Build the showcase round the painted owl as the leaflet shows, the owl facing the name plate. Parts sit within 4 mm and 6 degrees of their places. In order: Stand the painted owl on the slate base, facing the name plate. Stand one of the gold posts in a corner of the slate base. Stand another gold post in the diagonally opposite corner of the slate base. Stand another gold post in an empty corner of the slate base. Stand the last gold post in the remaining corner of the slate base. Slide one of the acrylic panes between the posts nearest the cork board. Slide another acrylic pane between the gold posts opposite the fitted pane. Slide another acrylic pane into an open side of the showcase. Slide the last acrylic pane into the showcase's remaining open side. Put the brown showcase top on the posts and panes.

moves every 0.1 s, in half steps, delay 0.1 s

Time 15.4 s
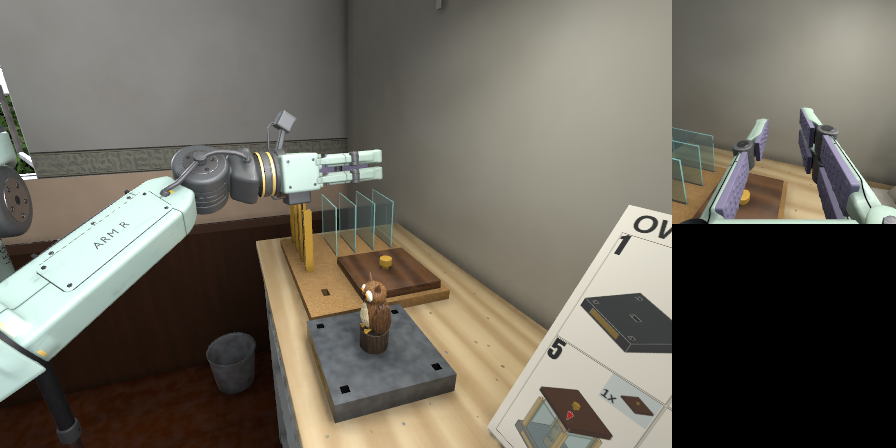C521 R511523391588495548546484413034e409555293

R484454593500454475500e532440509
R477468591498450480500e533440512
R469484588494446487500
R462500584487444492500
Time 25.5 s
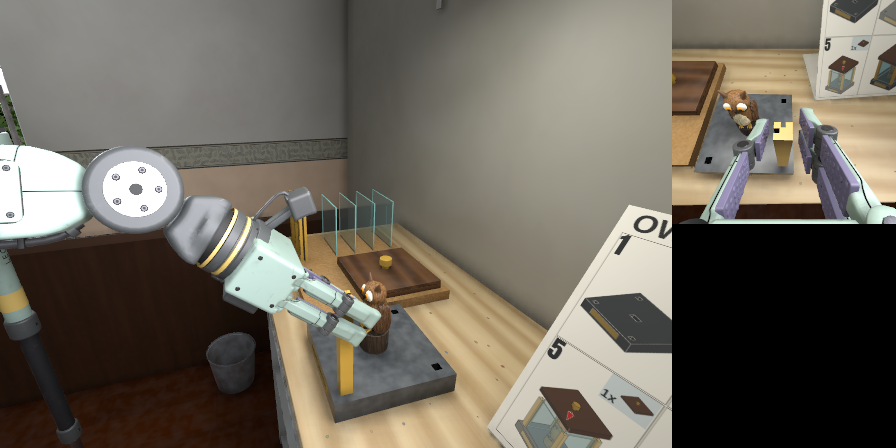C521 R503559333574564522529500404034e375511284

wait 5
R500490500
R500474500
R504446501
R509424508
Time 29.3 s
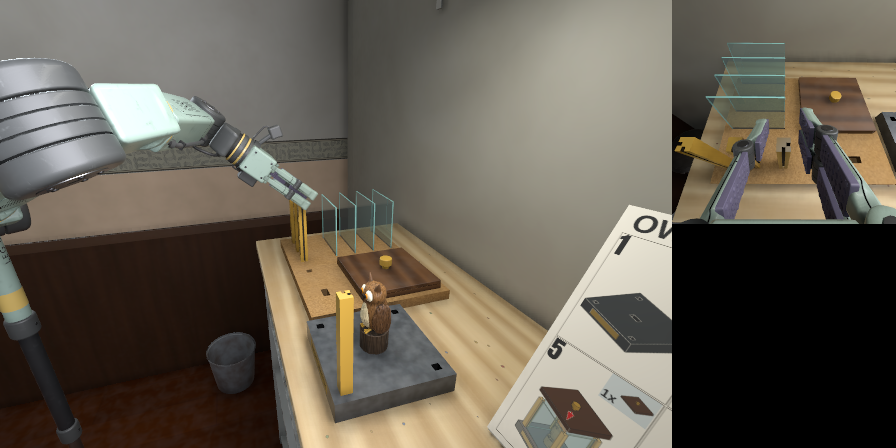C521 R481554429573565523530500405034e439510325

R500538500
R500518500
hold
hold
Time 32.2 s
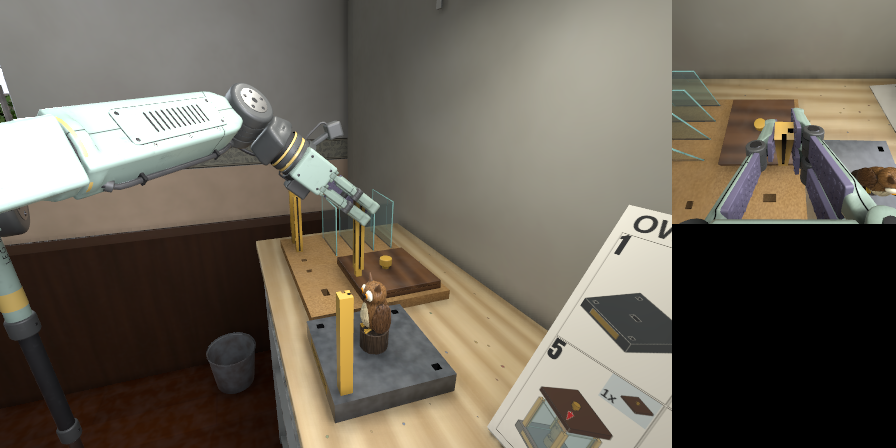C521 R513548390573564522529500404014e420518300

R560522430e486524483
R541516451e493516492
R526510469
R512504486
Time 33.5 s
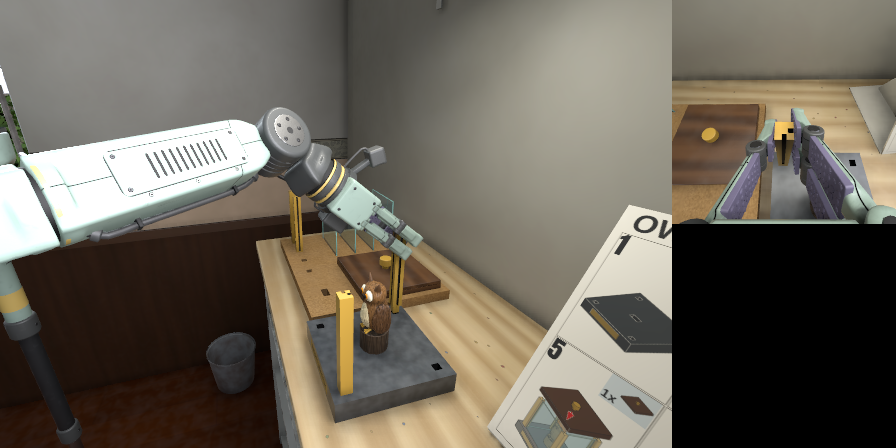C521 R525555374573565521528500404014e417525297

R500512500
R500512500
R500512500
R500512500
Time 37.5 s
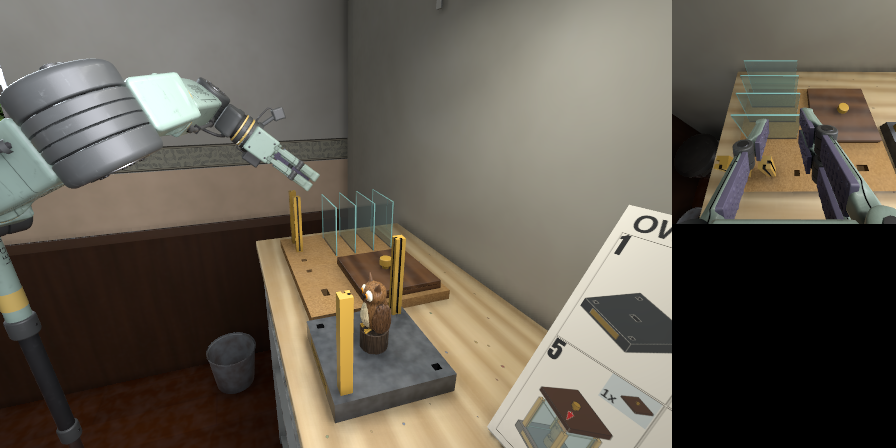C521 R481543440573564522529500404034e442507334

R459520576
R472514555
R482510535
R490504516
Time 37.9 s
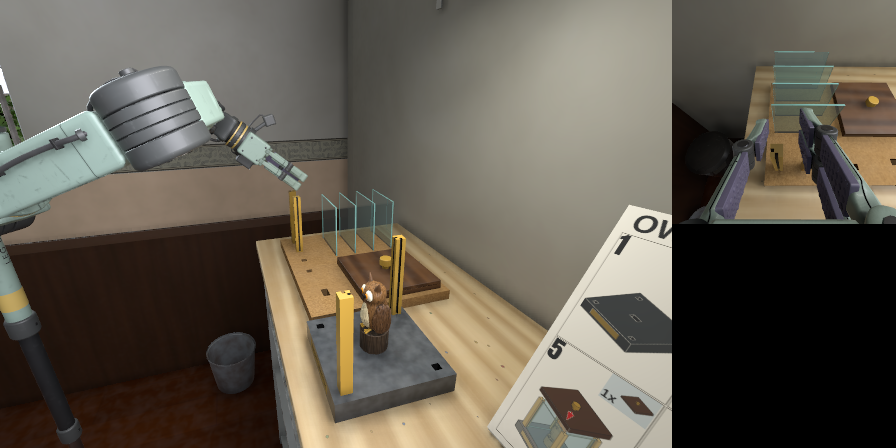C521 R474547454573564522529500404034e448507351

hold
hold
hold
R500514500
R500528500
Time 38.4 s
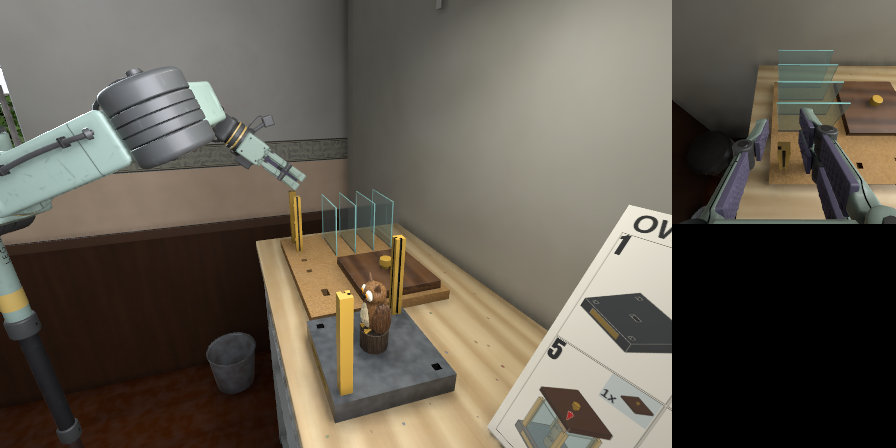C521 R473547456573564522529500404034e449507354

R502550499
R502562499
R500556500
R500538500
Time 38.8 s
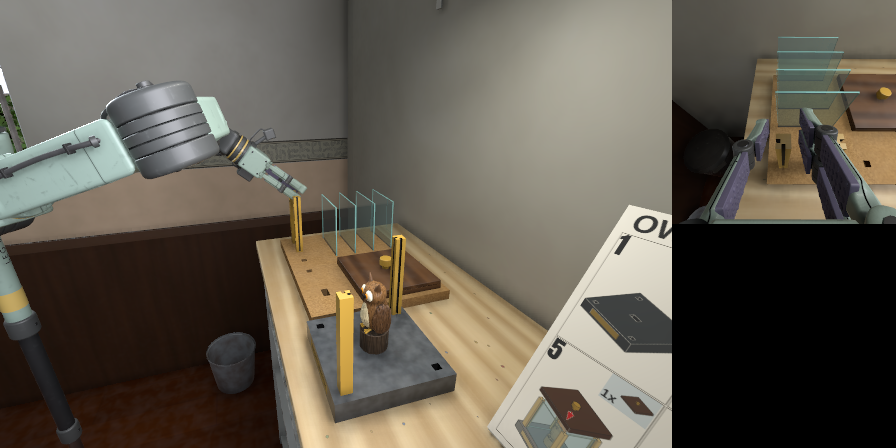C521 R473556455573564523530500404034e450511354

R500518500
hold
hold
R500500500500500500473
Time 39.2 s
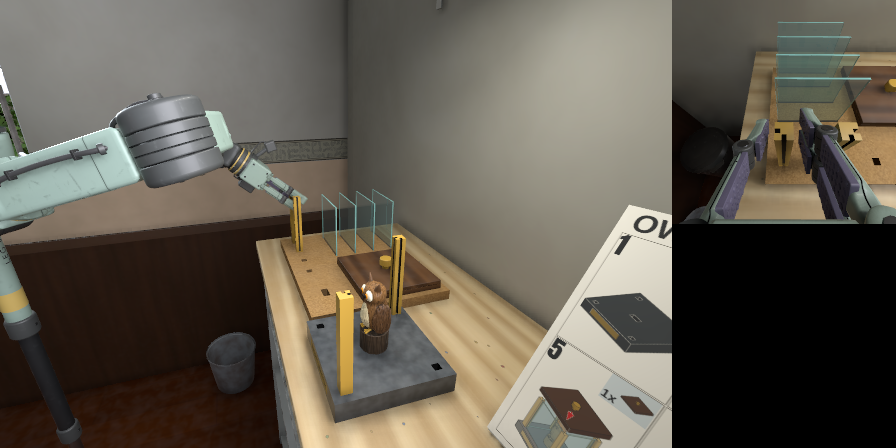C521 R473561456573564523530500404034e451513355

hold
hold
hold
hold
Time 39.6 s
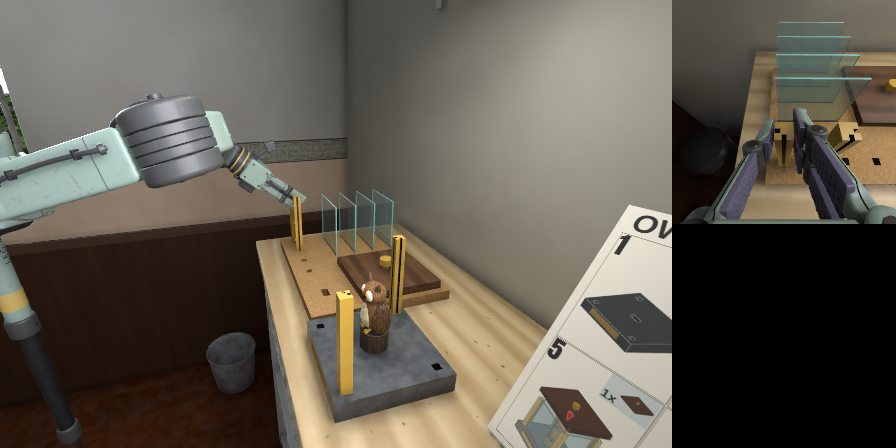C521 R473561456573564523530500404016e451513355

hold
hold
hold
hold
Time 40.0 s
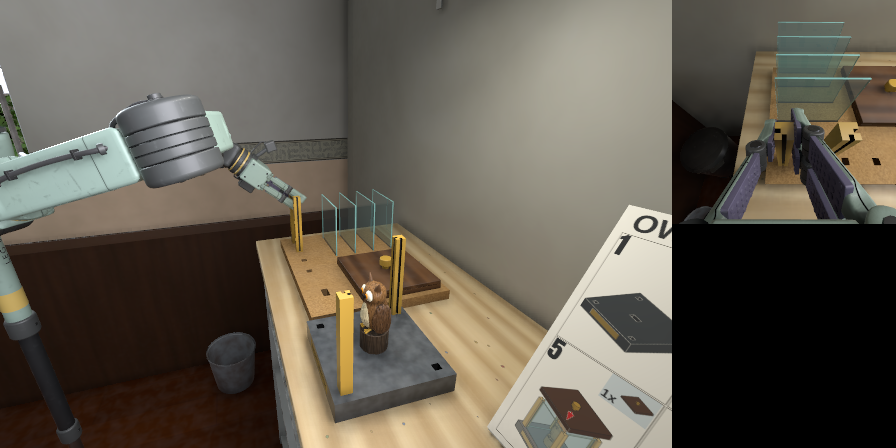C521 R473561456573564523530500404014e451513355

hold
R500486500
R500470500
R505450496
R512432492
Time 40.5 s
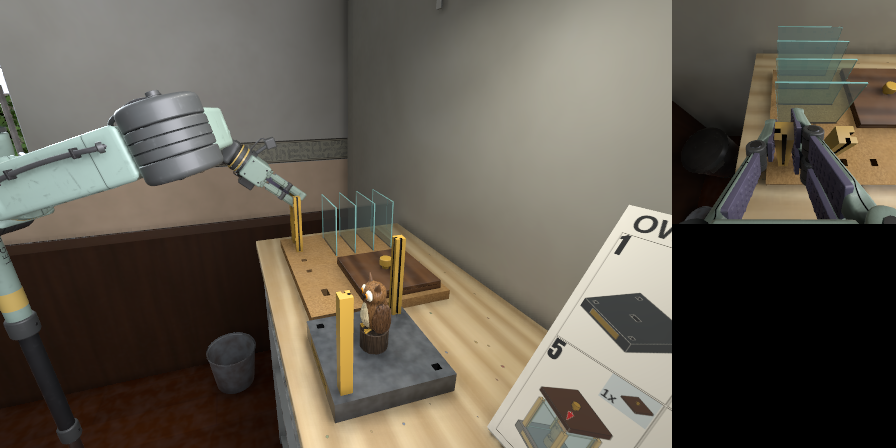C521 R473557456573564523530500404014e450511354

R526416483
R540406475
R554404466e485486461
R561410461e493508466
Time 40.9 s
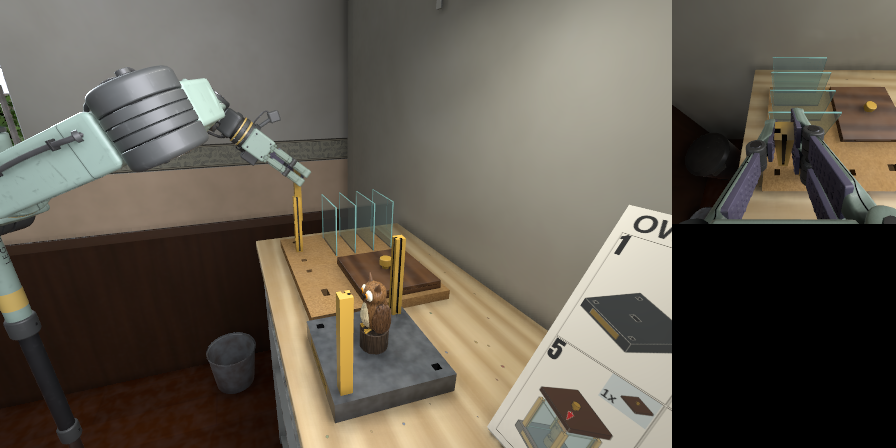C521 R478542452573565523530500404014e447506349

R568420455e492510463
R573428447
R578444437501502497500
R582458428
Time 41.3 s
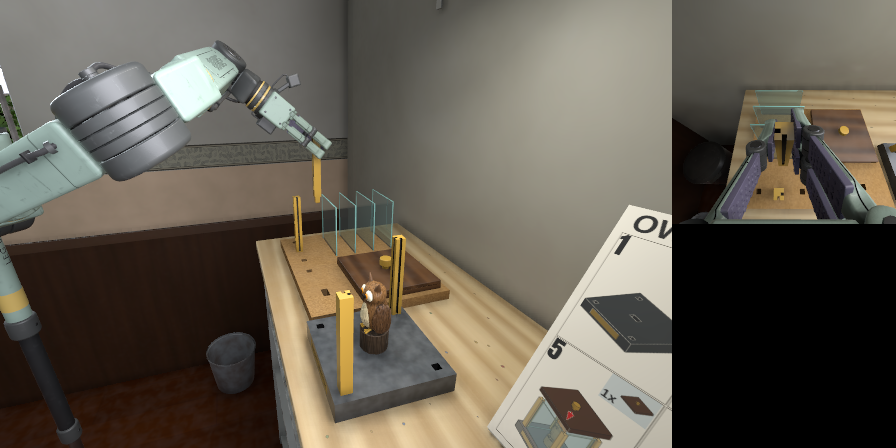C521 R492525443573565523530500405014e445507341

R580478422
R577490414
R572500412
R573506407
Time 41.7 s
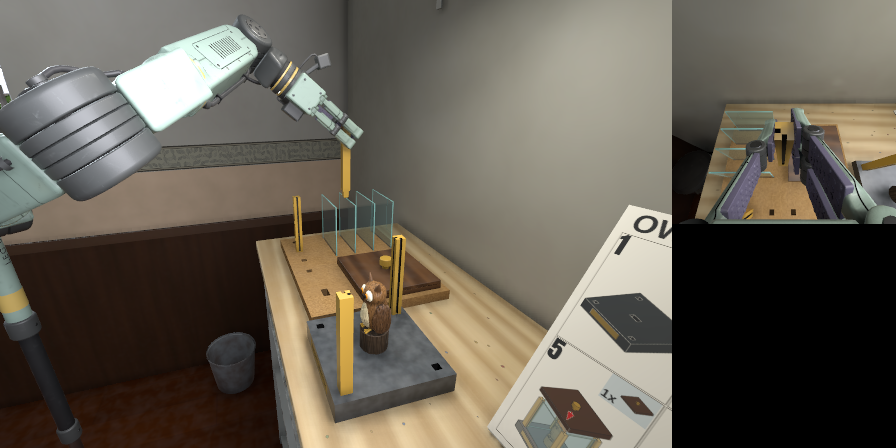C521 R508519427573564523529500404014e442510330

R567510409
R564512406500502500500
R562516400
R558520399
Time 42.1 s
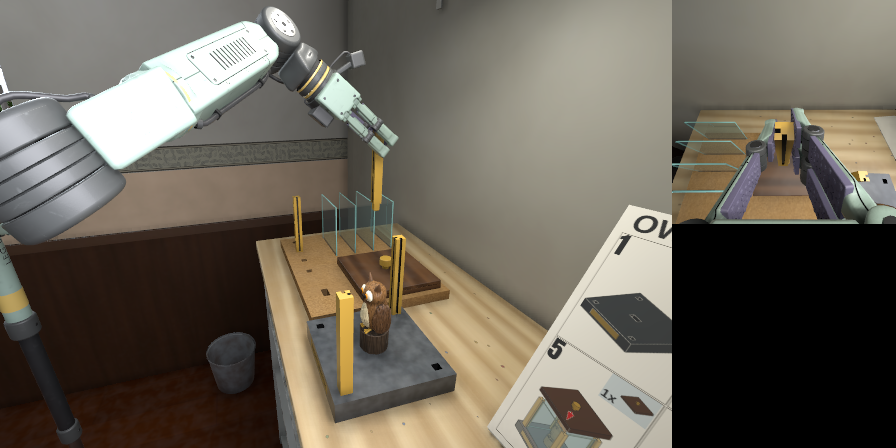C521 R522521407573564522529500404014e437516320

R553524397
R545528399
R537536398
R530544398
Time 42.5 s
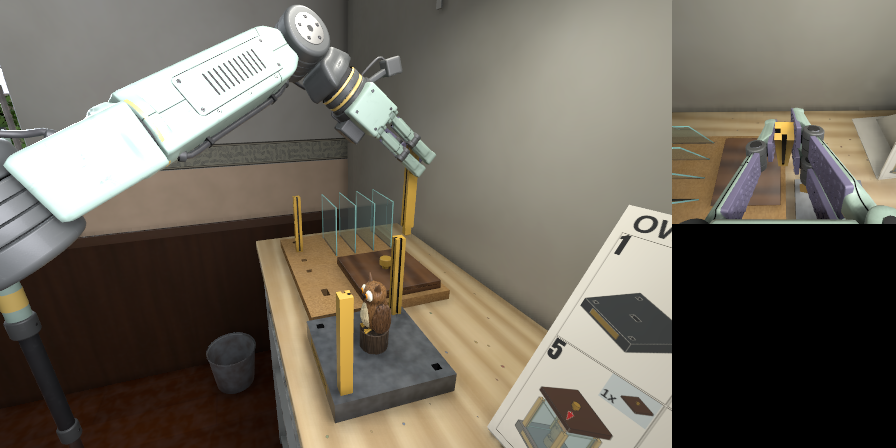C521 R534527383573564522529500404014e431525309

R520550399
R514556399500502500500
R506560401
R500564408
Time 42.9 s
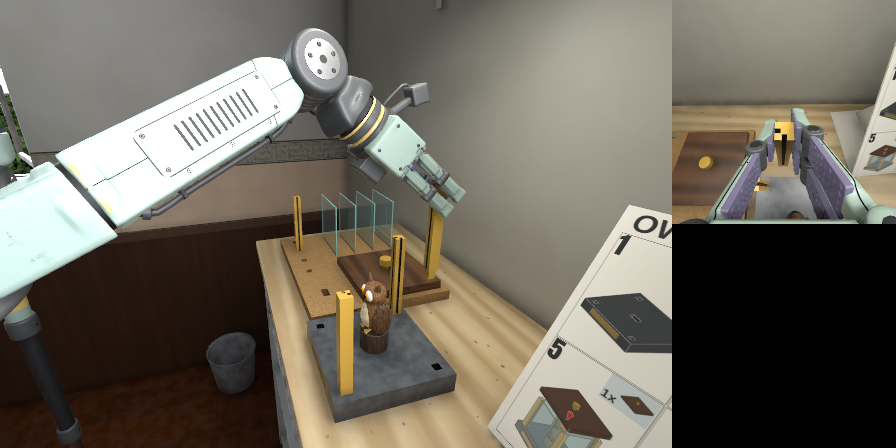C521 R537536364574564522528500404014e425532302

R491566415
R489560428
R489546447
R492528469
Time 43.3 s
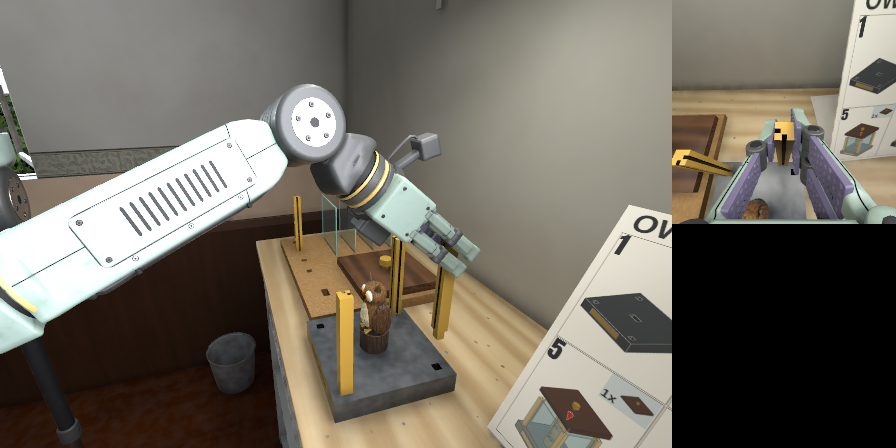C521 R536549346574564521528500404014e415542295

R495514485
hold
hold
hold
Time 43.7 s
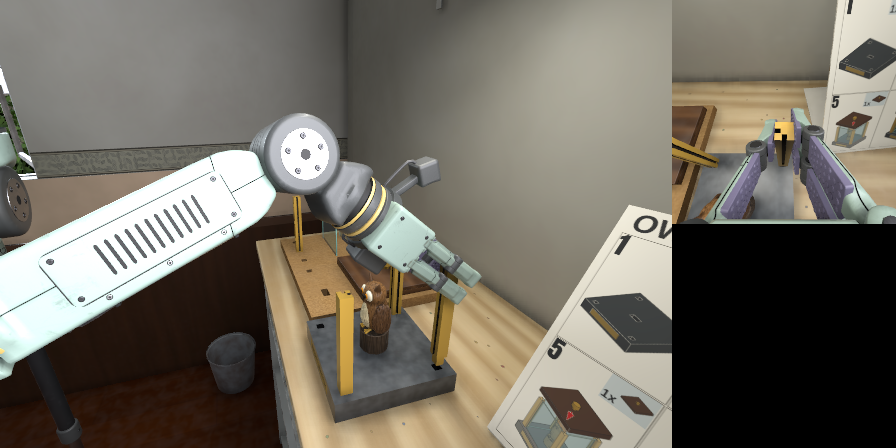C521 R535553342574564521528500404014e412545293

R501502502
R500506500
R498510501
R497510499
R500512500
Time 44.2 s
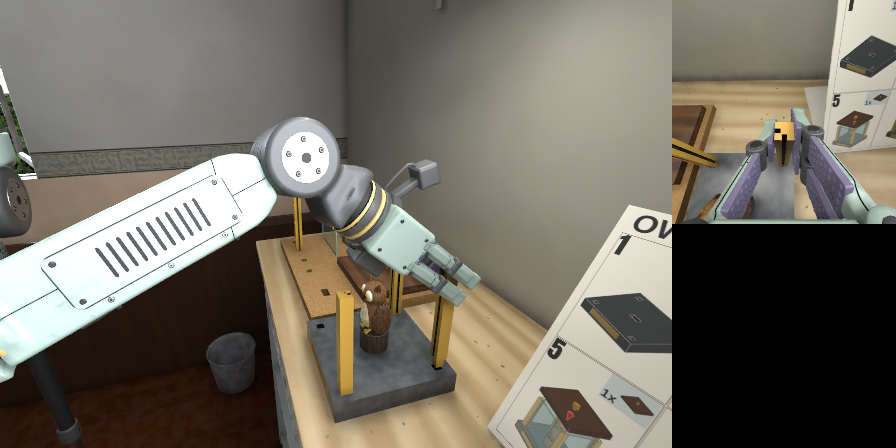C521 R535554342574564521528500404014e412546293

R500512500
R500514500
R500512500
R500512500
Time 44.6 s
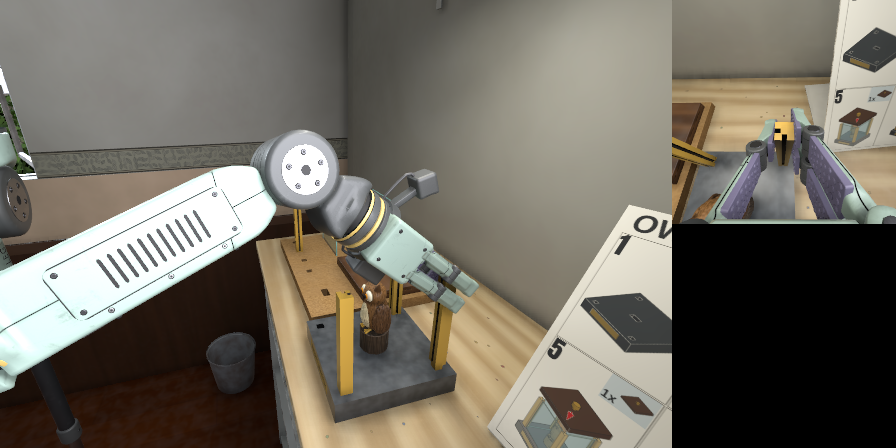C521 R535557342574564522528501404014e412548293

R500510500
R500508500
hold
hold
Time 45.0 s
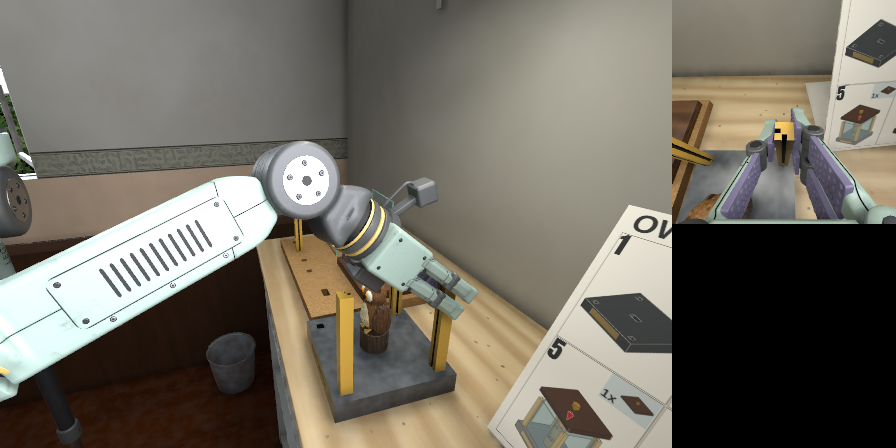C521 R535559342574564521528500404014e412548293

R500502500500500500519
hold
hold
hold
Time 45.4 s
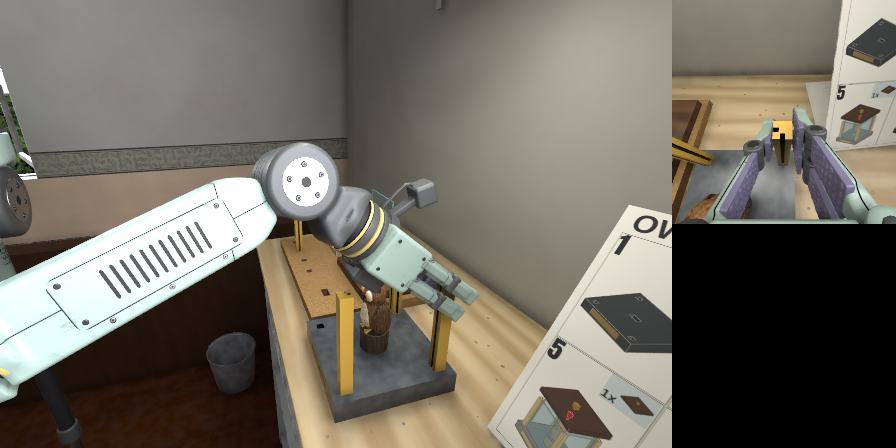C521 R535559342574564521528500404022e412548293

hold
hold
hold
hold
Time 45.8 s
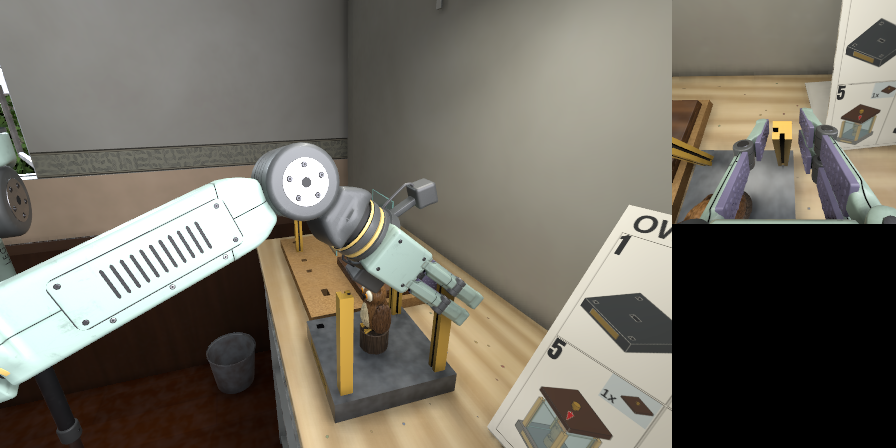C521 R535559342574564521528500404034e412548293

R500486500
R500470500
R496442501
R492424507
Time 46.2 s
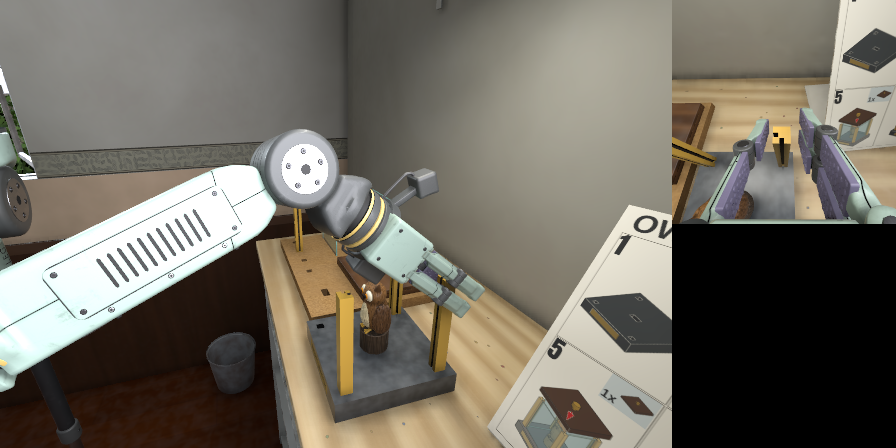C521 R535555342574564521528500404033e412547293

R476420524
R459432543
R442456561
R430472577
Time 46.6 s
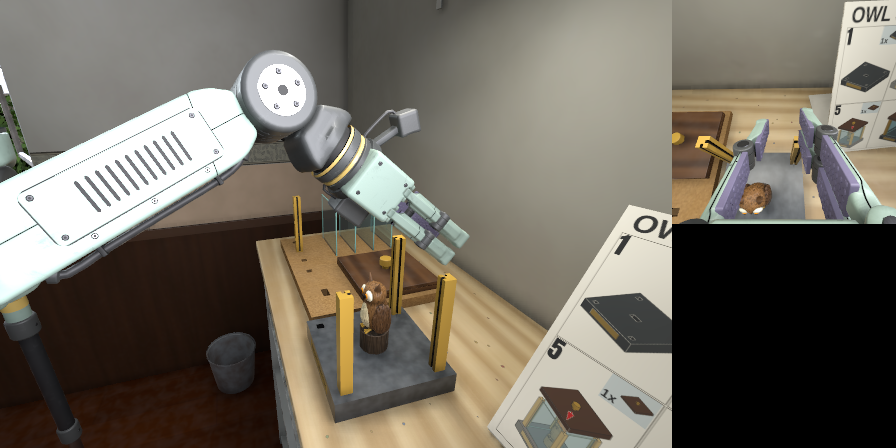C521 R529540348574564521527500404033e413538293

R425484587500498500500
R426492591e503490501
R431500592e513492508
R432504595
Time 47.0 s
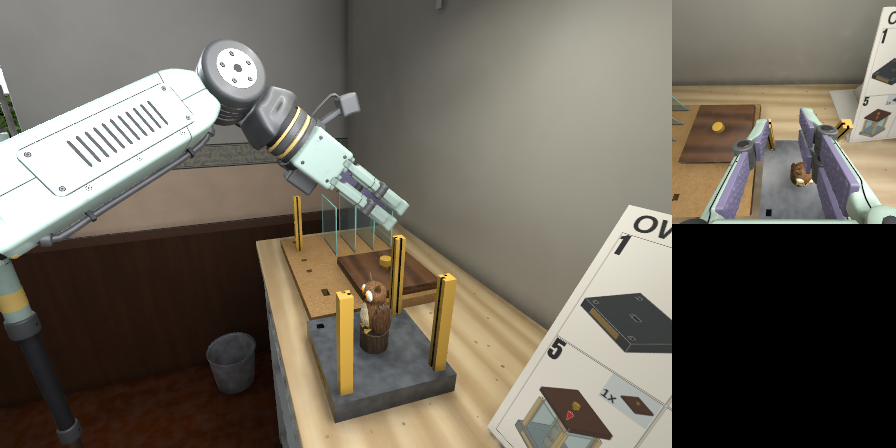C521 R514537366574564521528500404033e411534292

R434506597
R439510597
R444512600501498502500
R446514601
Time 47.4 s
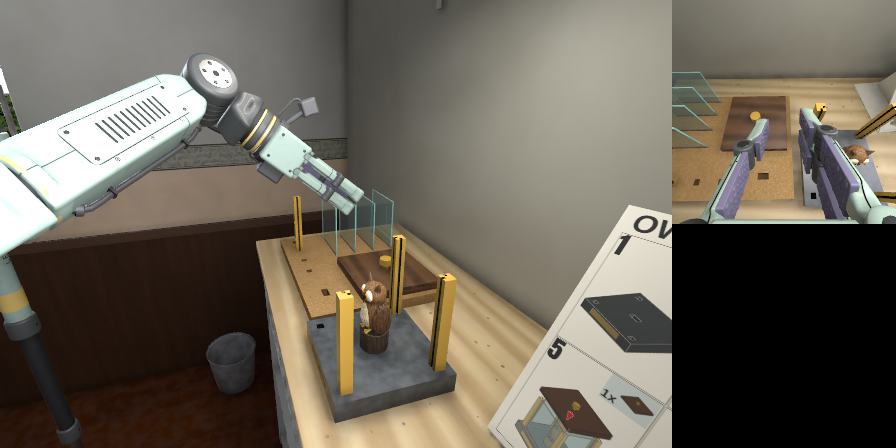C521 R501539386574564522528500404033e417531296

R450516604500498500500
R453516603
R452518606500498500500
R455518603
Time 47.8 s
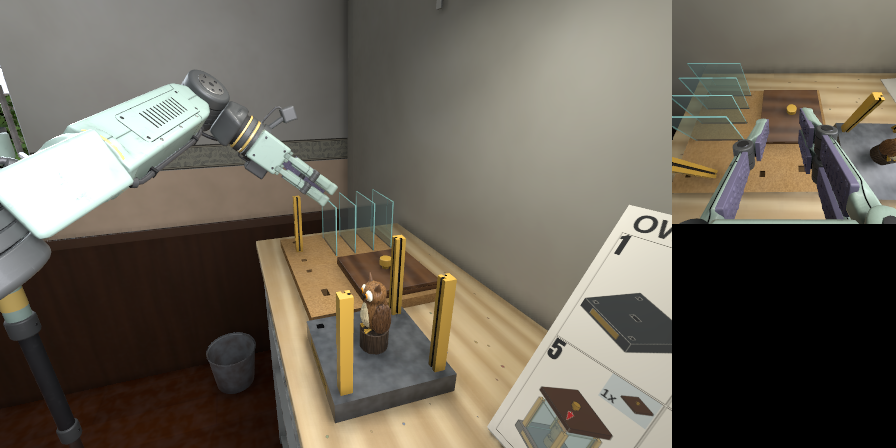C521 R490542411574564522529500404033e432524310

R456518605
R458518604
R458516599500498500500
R465514587
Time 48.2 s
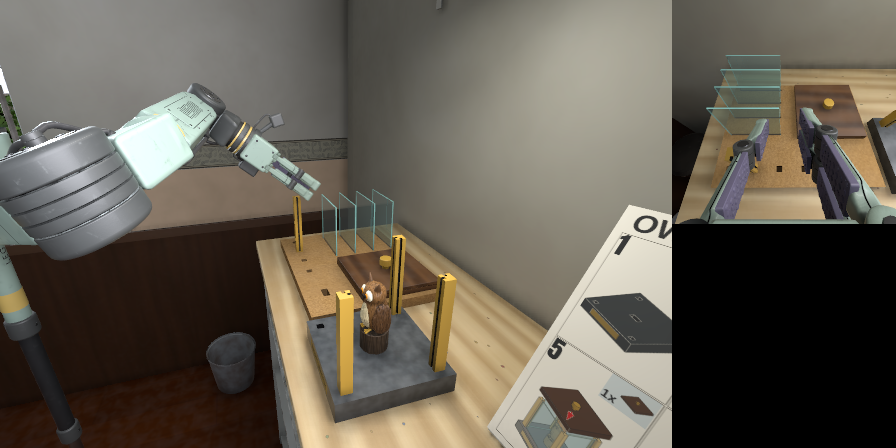C521 R481546432574564522529500404033e444519329

R472510564
R483504539
R491502518
hold
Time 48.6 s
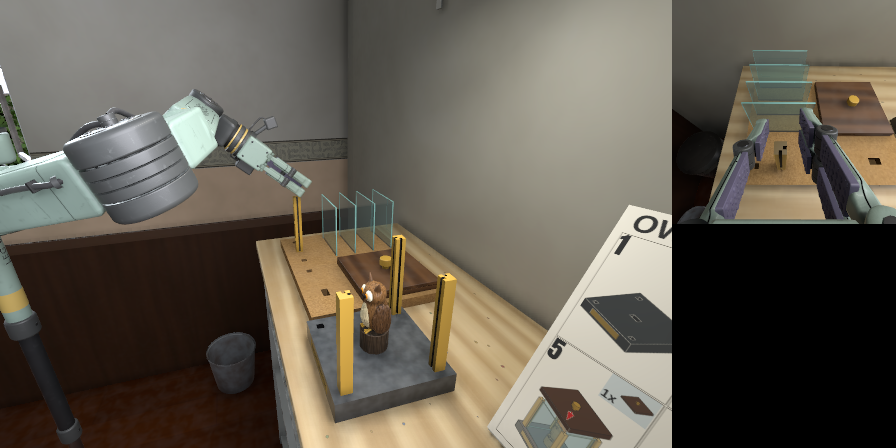C521 R477547442574564523530500404033e448518339

R500500500
hold
R500502500
R500512500
R503526501
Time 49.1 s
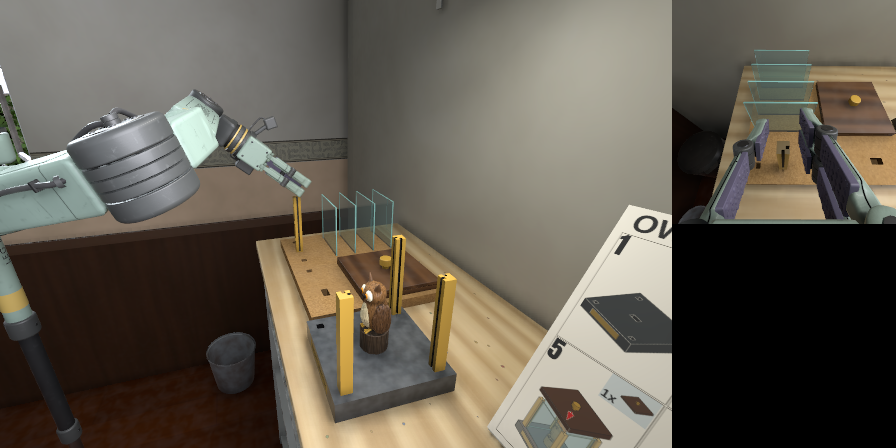C521 R477548442574564523530500405033e448518340

R503548501
R501562502
R500556500
R500536500
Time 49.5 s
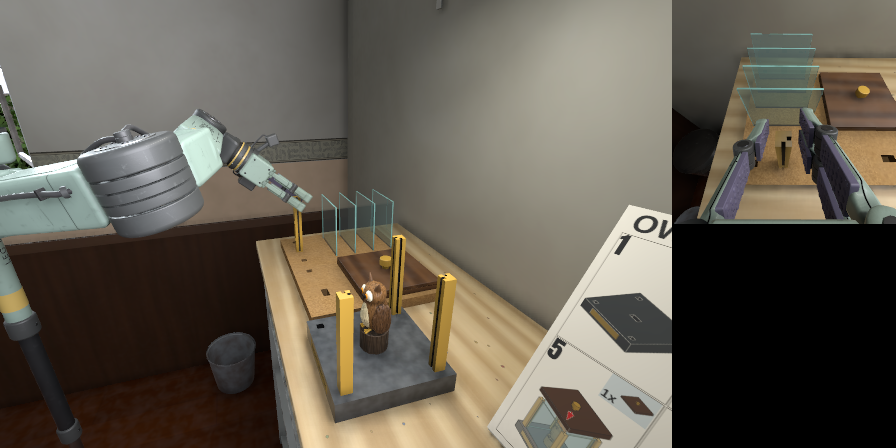C521 R477558442573564523530500405033e449522340

R500518500
hold
R500502500
R499500498500500500473
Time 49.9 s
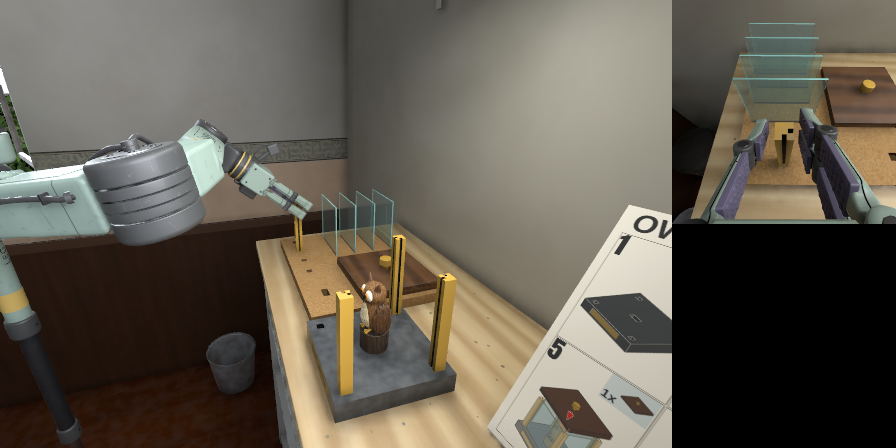C521 R477561443574564523530500405033e449524340

hold
hold
hold
hold
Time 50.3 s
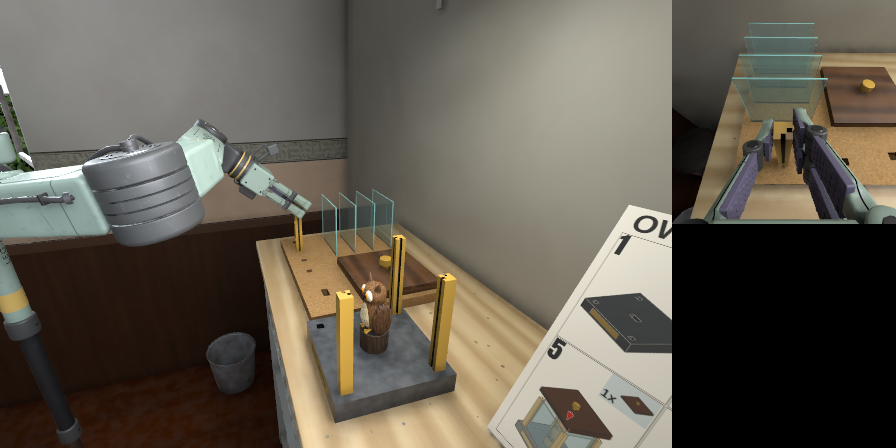C521 R477561442574564523530500405016e449525339

hold
hold
hold
hold
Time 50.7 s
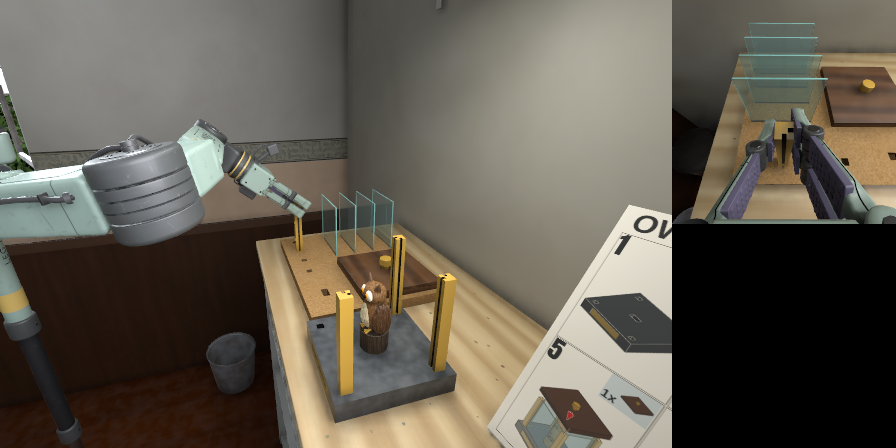C521 R477561442574564523530500405015e449524339

hold
R500488500
R500474500500498500500
R501456497500494500500
R503444491500486500500
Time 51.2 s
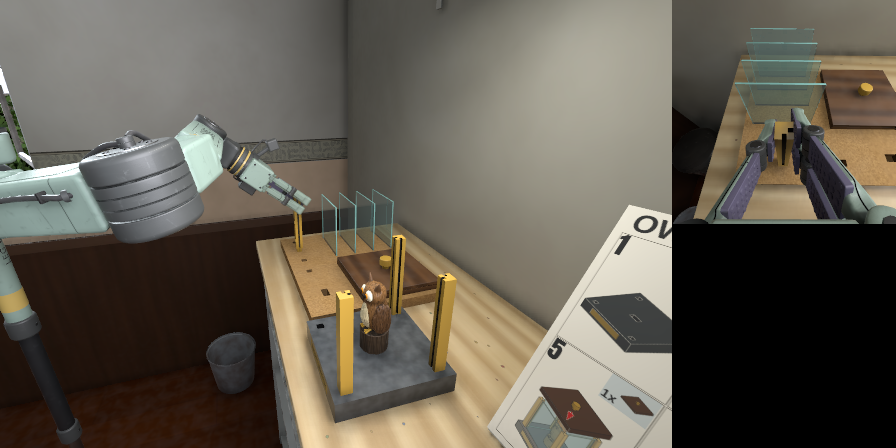C521 R477558442573564524531500405014e449523339

R507438477500476500500
R511442463501468502500
R513450454501464502500
R514454447500462500500
